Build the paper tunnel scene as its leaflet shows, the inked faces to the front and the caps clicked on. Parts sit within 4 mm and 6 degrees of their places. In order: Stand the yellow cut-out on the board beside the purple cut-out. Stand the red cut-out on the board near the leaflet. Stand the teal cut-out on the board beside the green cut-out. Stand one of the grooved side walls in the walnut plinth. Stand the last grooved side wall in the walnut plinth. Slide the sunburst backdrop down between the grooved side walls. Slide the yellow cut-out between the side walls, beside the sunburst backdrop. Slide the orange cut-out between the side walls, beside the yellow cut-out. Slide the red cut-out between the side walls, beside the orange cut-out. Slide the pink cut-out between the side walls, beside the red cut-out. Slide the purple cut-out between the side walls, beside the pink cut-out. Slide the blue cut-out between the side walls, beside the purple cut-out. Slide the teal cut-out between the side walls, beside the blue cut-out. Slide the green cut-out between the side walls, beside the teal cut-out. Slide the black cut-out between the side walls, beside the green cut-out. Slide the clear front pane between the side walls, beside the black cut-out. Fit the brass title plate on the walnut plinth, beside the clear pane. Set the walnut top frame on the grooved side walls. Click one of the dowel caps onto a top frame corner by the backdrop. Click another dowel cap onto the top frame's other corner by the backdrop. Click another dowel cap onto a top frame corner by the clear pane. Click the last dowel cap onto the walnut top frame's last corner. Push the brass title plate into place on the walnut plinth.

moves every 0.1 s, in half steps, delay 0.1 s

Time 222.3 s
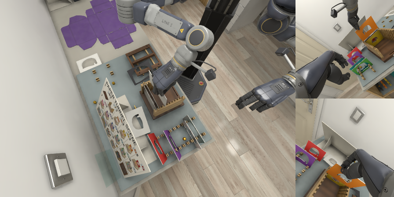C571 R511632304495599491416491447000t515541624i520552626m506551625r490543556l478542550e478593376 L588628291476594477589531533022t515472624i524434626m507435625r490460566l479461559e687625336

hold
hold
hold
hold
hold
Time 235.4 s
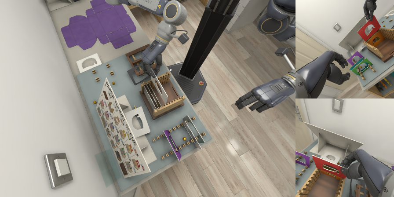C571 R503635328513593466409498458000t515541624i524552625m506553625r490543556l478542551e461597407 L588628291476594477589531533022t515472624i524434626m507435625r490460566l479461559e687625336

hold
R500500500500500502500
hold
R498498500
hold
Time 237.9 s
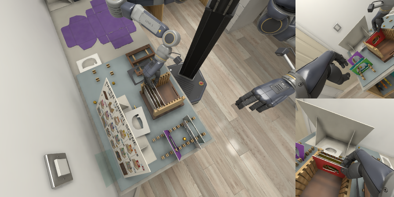C571 R503663328511593466409496459000t515541624i524552625m506553625r490543556l478542551e461610405 L588628291476594477589531533022t515472624i524434626m507435625r490460566l479461559e687624336

Rt502518493i497490496m500492496
R500496502t501506498i499497499m500497499
R499478504t500499500i500501500m500501500
R499458508t500498500i500502500m500502500
R497452509t500497500i500503500m500503500e497474507
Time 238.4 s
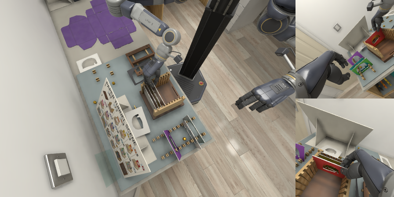C571 R502660328511593466409496459000t515539624i524554625m506554625r490543556l478542551e461609406 L588628291476594477589531533022t515472624i524434626m507435625r490460566l479461559e687625336

R499458508t500497500i500504500m500504500e499474506
R499474506t500496500i500505500m500504500r500498503l500499504
Rm500504500r500499503l500499503
Rt500498500r500498506l501498506
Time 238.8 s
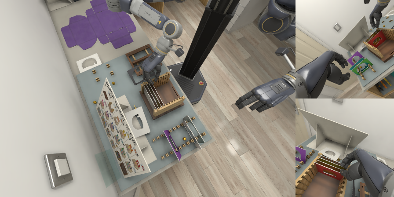C571 R502653329511593466409496459008t515535624i524558625m506558625r490542558l478541553e461604407 L588628291476594477589531533022t515472624i524434626m507435625r490460566l479461559e687624336

Ri500501500r500499504l501499503
Rt500499500i500501500
Rt500495501i500507502m499497498r500500502l501499501
Rt499481503i498522503m499486486r500500502
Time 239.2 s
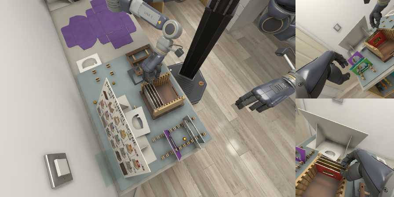C571 R502653329511593466409496459012t515534624i524560625m506560625r490541562l479539557e461604407 L588628291476594477589531533022t515472624i524434626m507435625r490460566l479461559e687624336

Rt500466501i497535501m499481466r500500502
Rt500462498i494535497m500490460r500500502l500500501
Rt501473496i494523495m501498469l500500501
Ri495510497m501500486l500500501
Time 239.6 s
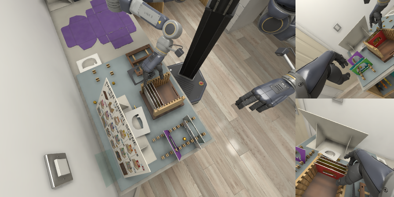C571 R502653329511593466409496459060t515496625i519600626m505543585r490541565l479538558e461604407 L588628291476594477589531533022t515472624i524434626m507435625r490460566l479461559e687624336

Rm500500495l500501501
Rm500501497
hold
hold
hold
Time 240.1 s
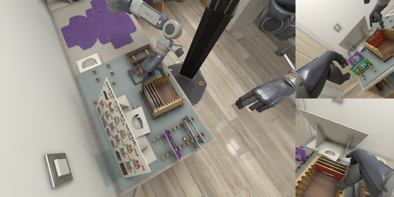C571 R502653329511593466409496459071t515488623i516604624m506544574r490541566l479539559e461604407 L588628291476594477589531533022t515472624i524434626m507435625r490460566l479461559e687624336

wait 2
R495510485504500499500t500504501i499498500
R488520468510502498500t500515501i499490501
R484524456513502496500t500516499i500488500
R479520449517500493500t500513495i500491499e512500465 Le502500498
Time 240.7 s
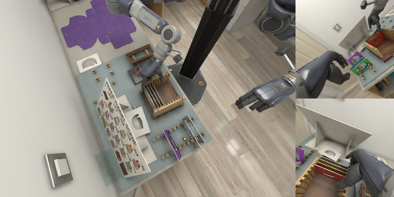C571 R500656324512595471408499460056t515498624i515596626m506544574r490541566l479539559e461605404 L588628291476594477589531533022t515472624i524434626m507435625r490460566l479461559e687624336

R473516440519500495500t500511488i500490489e517496456
R469512430519502495500t501511485i501488483e521498447
R469510426521502494500t501511488i501490485e528498440 Le495504497
R466512425523502492500t500505494i501492493e533500437
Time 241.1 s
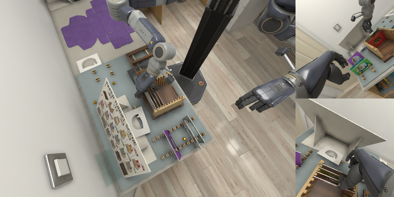C571 R494660311517597485408510461032t516515610i516579612m506544574r490541566l479539559e465605395 L588628291476594477589531533022t515472624i524434626m507435625r490460566l479461559e687624336

R466516425521502492500t500503498i500497498e541506432
R467520427521502494500e546508429
R469526430521502494500t501505499i501497499m500500499e558510425
R474530436519502495500t500502500i500498500m501500500
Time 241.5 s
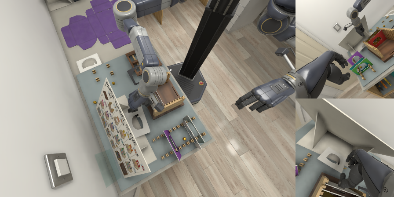C571 R487664295523597502409522465025t516519607i516575608m506544574r490541566l479539559e473606380 L588628291476594477589530533022t515471624i524434626m507435625r490460566l479461559e687625336

R486544456514502498500t500503499i501495499m500500499
R498560476508502499500t500498500i500501500m500500501
R505562491506502499500t500499500i500501500
R506554497
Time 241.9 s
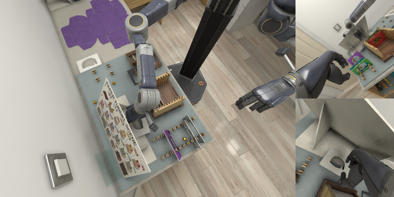C571 R485675286526596512409528469021t516521606i517572607m506544574r490541566l479539559e485611368 L588628291476594477589531533022t515472624i524434626m507435625r490460566l479461559e687625336

R506544501
R507538505
R507522505500500500500
hold
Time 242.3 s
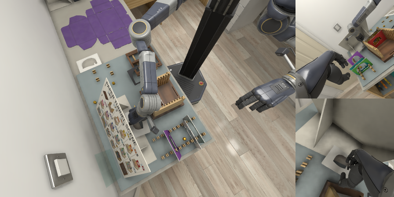C571 R487684286526596513409529469022t516521606i517573607m506544575r490541566l479539559e488616366 L588628291476594477589531533022t515472624i524434626m507435625r490460566l479461559e687625336

hold
R499498504
hold
hold
R503510504e505500495
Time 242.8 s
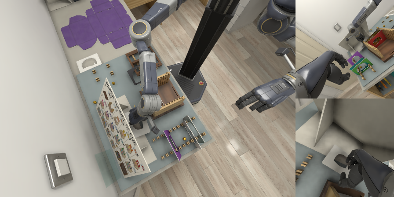C571 R487685286526596513409529469022t516521606i517573607m506544575r490541566l479539559e488617366 L588628291476594477589531533022t515472624i524434626m507435625r490460566l479461559e687625336

R507526505e508508497
R509530506e508514497
R508528509
R505526507
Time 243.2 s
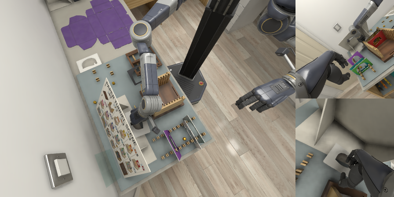C571 R488689286526596513409529469022t516521606i517573607m506544575r490541566l479539559e489618366 L588628291476594477589531533022t515472624i524434626m507435625r490460566l479461559e687625336

R505522507
R505514505
hold
hold
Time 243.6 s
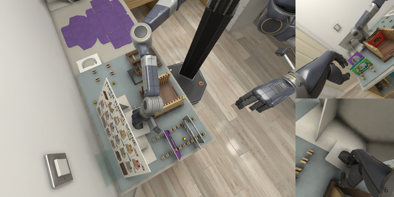C571 R490694287526596513409529469022t516521606i517573607m506544575r490541566l479539559e489621366 L588628291476594477589531533022t515472624i524434626m507435625r490460566l479461559e687625336

Rt500502500i500498500
Rt501505500i500495500
hold
Ri501495500
Rt500502500i500495500
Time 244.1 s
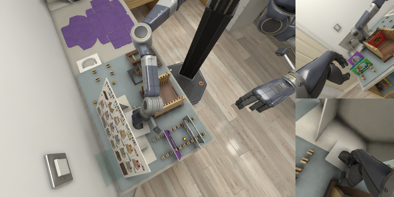C571 R490694287526596513409529469016t517525606i517569607m506544575r490541566l479539559e489621366 L588628291476594477589531533022t515472624i524434626m507435625r490460566l479461559e687625336

Ri500496500
Rt500502500i500496500
Rt500499500i500499500m500500499
Rt500502499i500497499m500500497r500500498l500500498
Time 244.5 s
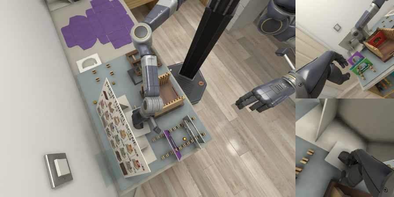C571 R490694287526596513409529469013t517526607i517565608m506544575r490541566l479539559e489621366 L588628291476594477589531533022t515472624i524434626m507435625r490460566l479461559e687625336

Rt500503498r500500497l501500497
Rt501505498i501496498m500500497r500500497
Rt500504498i501495498m500500497r500500497l501501498
Rm500500497r500500497l500500498
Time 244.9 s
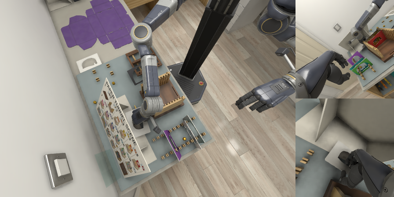C571 R490694287526596513409529469012t517527607i517565608m506544572r490541563l479539557e489621366 L588628291476594477589531533022t515472624i524434626m507435625r490460566l479461559e687625336

Rm500500497l500500498
Rm500500497r500500497l500500498
hold
R499484504m500500497r500501498l500501498
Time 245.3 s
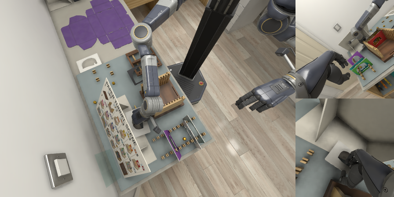C571 R490694287526596513409529469012t518527607i518565608m506544567r490540560l479540554e489621366 L588628291476594477589531533022t515472624i524434626m507435625r490460566l479461559e687625336

R499466504
R498454502
R500452502
R500466502
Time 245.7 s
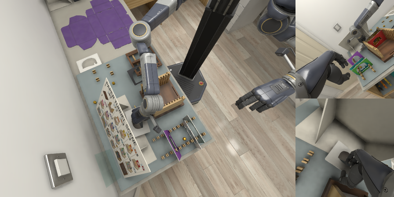C571 R490688287526596513409529469012t518527607i518565608m506544565r490541558l478541552e488618367 L588628291476594477589531533022t515472624i524434626m507435625r490460566l479461559e687625336

R501486504
hold
hold
R503470506500498498500e494482503 Lt500499500i500502500m500502500
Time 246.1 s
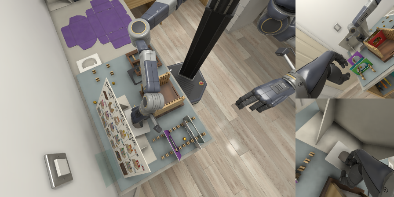C571 R490684287526596513409529469012t518527607i518565608m506544565r490541558l478541552e487616367 L588628291476594477589531533022t515472624i524434626m507435625r490460566l479461559e687625336

R508438509499498496500e489466504 Lt500497500
R510410510499496492500e485458507 Lt501489497i499506498m499505498r500500498l500500498
R512392512500494490500e487450506 Lt500498500i500503500m499501500r499500500l500501500
R515380514500494490500 Lt501492498i499505499m500505499r500500499l500500499
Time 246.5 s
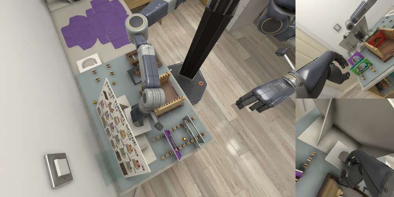C571 R491672288529595513411531468012t518527607i518565608m506544565r490541558l478541552e485610368 L588628291476594477589531533015t515467623i523437625m506437625r490460565l479460559e687625336

R515378514500494490500 L498498502t500501500i500499500m500500501r500500501l500500501
R515378514502494489500 Lt499505502i501497501m500498501r500500501
R515378514502494489500e512442498 Lt499507502i501496501
R517378513500492490500e516438497
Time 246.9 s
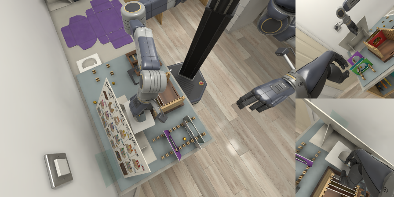C571 R495646291535593515415538464012t518527607i518565608m506544565r490541558l478541552e483599370 L588628291476594477589531533012t516465623i523439625m506439625r490460565l479461559e687625336

R517378513500492488500e522442496
R519380515501492486500e530444495
R524384520501490484500
R540408531501482471500
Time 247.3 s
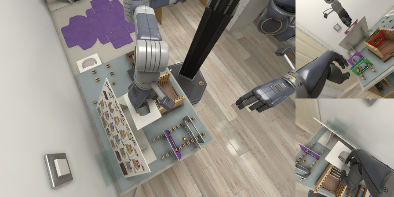C571 R499619293542589517421545459012t518527607i518565608m506544565r490541558l478541552e487586370 L588628291476594477589531533018t515470624i524437625m506437625r490460566l479461559e687625336

R559438544499474460500 L496498503502502500500
R564472552493468450500 L485492507513506504500
R565496556484464446500 L471484509526510510500
R561506556478462445500e436582542 L455480512539516515500
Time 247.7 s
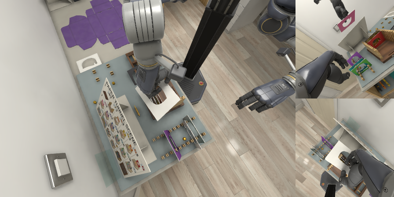C571 R511604301561576525444563446012t518527607i518565608m506544565r490541558l478541552e484585373 L587628291475595481590530533018t515470624i524437625m506437625r490460566l479461559e686624334

R555506557472464446500e443590545 L444476516548520520500
R547504561467466449500 L438472519555522523500
R540504564461466452500 L436472519559524522500
R530504568456468457500 L434474518559524522500e432520451
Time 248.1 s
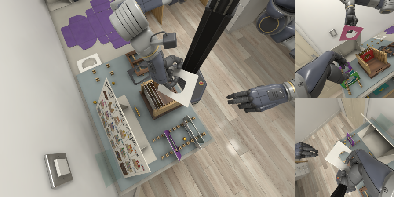C571 R524605313578554531487562423012t518527607i518565608m506544565r490541558l478541552e472604382 L575622295462591519590532531018t515470624i524437625m506437625r490460566l479461559e677626324

R521502569450472460500 L432476518557524524500e430528460
R511504575447474463500 L432478520557524524500e427534466
R507508582443476467500 L433478522557524524500e422540473
R503528583444480471500 L433478522557522522500e419542480
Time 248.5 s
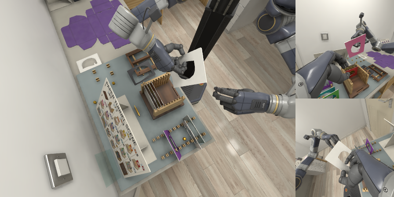C571 R529605328585542532521529407012t518527607i518565608m506544565r490541558l478541552e469629394 L560616301456565562590534528018t515470624i524437625m506437625r490460566l479461559e661631314

R500548577447484477500 L433480524557522522500e420540486
R499550561458488483500 L437484532550520519500
R499540543472490489500 L444490540539516515500
R502522522485494495500 L461498545522508510500
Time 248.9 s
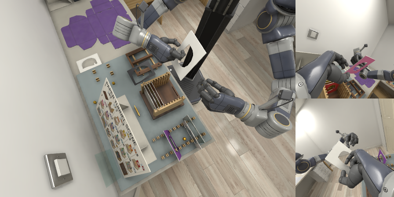C571 R530613344589538527533488407012t518527607i518565608m506544565r490541558l478541552e479654408 L546611307462527588589536528018t515470624i524437625m506437625r490460566l479461559e645640311

R503508508 L479504544
R502500502 L493502528
L500500510
Rt499502499i501494497m500501500r500501499
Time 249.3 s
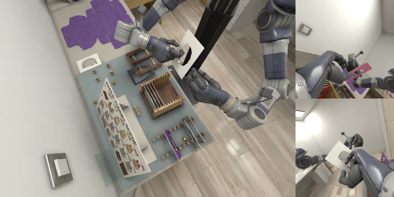C571 R530616346589538526535480409012t518527607i518565608m506544565r490541558l478541552e482659410 L540610315464516592588537528018t515470624i524437625m506437625r490460566l479461559e640646314

hold
hold
hold
R503500504
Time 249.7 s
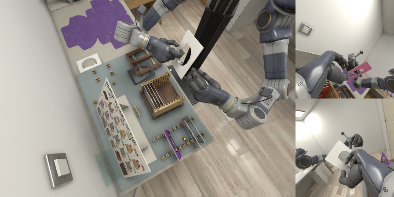C571 R530616346589538526536481409012t517527607i518565608m506545565r490542557l478541552e482659410 L540611315464516592588537528018t515470624i524437625m506437625r490460566l479461559e641646314

hold
hold
hold
L493500519498504498500
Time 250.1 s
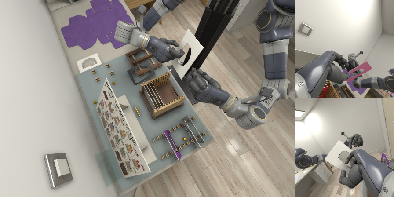C571 R530616346589538526536481409013t517527607i518565608m506545565r490542557l478541552e482659410 L540611315464516592588538528018t515470624i524437625m506437625r490460566l479461559e641646314

L484502537495508497500e488490492
L481504542e491494495
L486504535498502500500
L496504521
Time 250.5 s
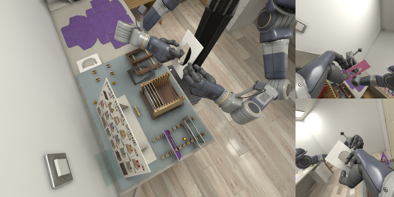C571 R530616346589538526536481409013t517527607i518565608m506545565r490542557l478541552e482659410 L537611322468519593590537524018t515470624i524437625m506437625r490460566l479461559e639645313

hold
hold
hold
Lt500496500i500505500m500504500
Lt500495500m500505500
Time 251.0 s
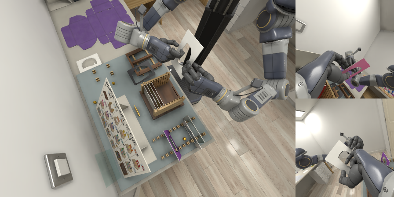C571 R530616346589538526536481409013t517527607i518565608m506545565r490542557l478541552e482659410 L537612324468519593590537524018t515470624i524437625m506437625r490460566l479461559e639646314

Lt500495500i500506500m500505500
Lt500496500i500506500m500505500
Lt500496500i500506500m500505500
Lt500496500i500506500m500505500
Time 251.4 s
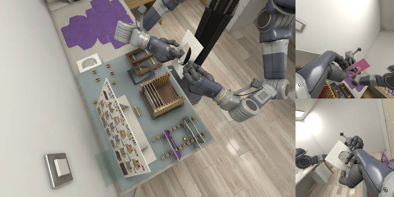C571 R530616346589538526536481409013t517527607i518565608m506545565r490542557l478541552e482659410 L537612324468519593590537524006t515464624i524444626m506443626r490460566l479461559e639646314

Lt500496500m500505500
Lt500499499m500501499
Lt501490496i498506497m500504497r500500499l500500499
Lt502480492i497510495m499508495r500500497l500500497
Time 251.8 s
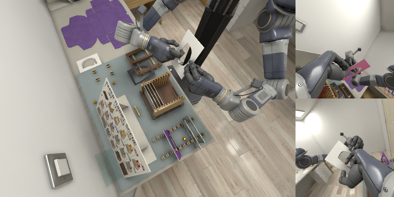C571 R530616346589538527536481409012t517527607i518565608m506545565r490542557l478541552e482659410 L537612323468519593590537524000t515462625i524448626m506447626r490460566l479461559e639646314

Lt503475489i496512495m499512494l501500497
Ri501495498 Li497512495r500500497
Rt500501500i500498500 Lm499511494r500500497l501499498
R498498502t500499500i500501500 Ll501499498
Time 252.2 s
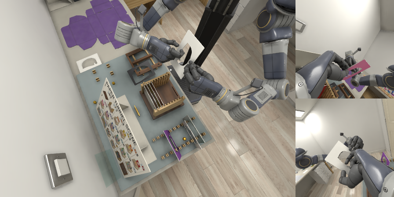C571 R530616346589538527536481409012t517527607i518565608m506545565r490542557l478541552e482659410 L537612324468519593590537524000t515460624i524449626m507448625r490460563l479461557e639646314

R479490498t500498500i500502500 Lr500500497l500500498
R458482491498502502500t500496500i500505500 Ll500500498
R444490492500506510500t499494500i499507499m500499505r500499502l500499502 L500498502i495511495r500499497l500500498
R437504499500514520500m500499507r500498506l500499505
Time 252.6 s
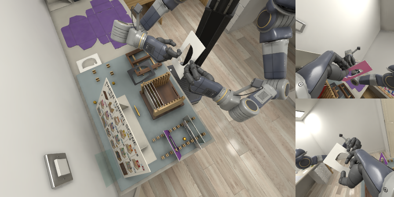C571 R525614345589538526535481408016t517525607i518567608m506545565r490542557l478541552e480656409 L537612324468519593590537524000t515460624i525450625m505448625r490460559l479460554e639646314

R431522512498524537500m500499507e468472536 Ll500499498
R429538521497532549500t500500499i500501500m500500504r500500504e469476552 L501498504498500498500
R425546524498536555500m500500503r500500502l500500502 L494502503488496492500i497513494r500499499
R425548524498538557500r500500502 L486508500477492486500
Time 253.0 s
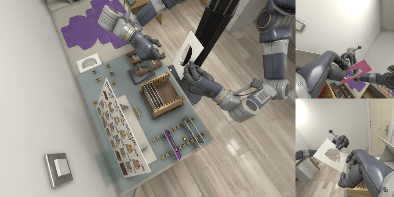C571 R510620346579560511523487404022t516521607i517573607m506543572r490540563l478540557e474651416 L537612324468519593590537524000t514460624i523449626m505448625r490459557l478459552e639646313

R427550523498538557500r500500502l501500502 L475514496464486478500
R429552521498536557500 L465518498452480470500i496512495r499499499l500499500e506412462
R429552521498536557500r500500501 L461520499447478467500e503388461
R431552521498536557500l500499501 L459520499445478465500
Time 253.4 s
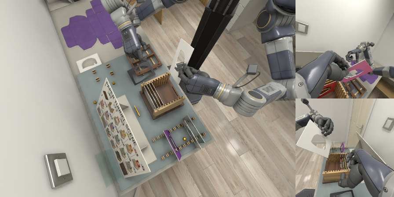C571 R492632350548587492499491400022t516521606i517573607m506543574r490540565l479540559e473650428 L531616323465547581593528524000t515460624i525449625m505448625r490458556l478459551e641633307

R434548520498536555500 L458522501443478465500
R440546517499532549500e527526540 L456524502443478465500
R453534512499524539500 L456526502443478465500
R471522509499516527500 L456524502443478465500
